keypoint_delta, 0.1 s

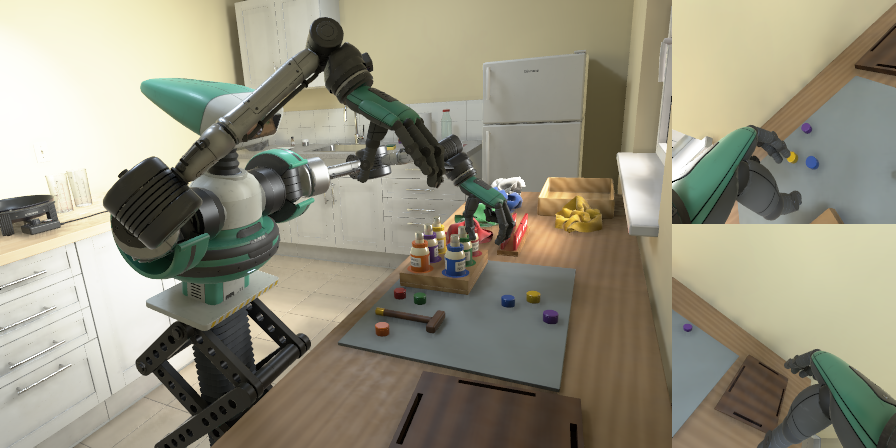R 84 129 694, 0 100 0, 88 1 -47, 96, tips 15 -12 123, 21 106 124, 4 106 125, -13 107 122, -28 104 102. L 318 345 1019, -1 100 0, -81 -1 59, 46, tips 15 -16 125, 24 -77 125, 6 -77 126, -10 -40 66, -21 -39 59. Base. Camera 509, -2 27 96, 100 8 0

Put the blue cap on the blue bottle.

R501500500499500500499500500 L531535472499500504504499496t500501500m500500499l500500500 B500500500
